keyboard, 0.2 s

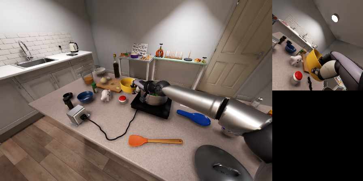R -21 313 441, -43 83 34, -51 -54 67, 0, tips 13 33 103, 17 44 105, 4 40 104, -12 40 103. Base. Head 23 35. Camera 1466, 0 58 81, 100 0 0

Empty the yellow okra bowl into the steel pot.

> a15 f31 s15 i2 q7 l2
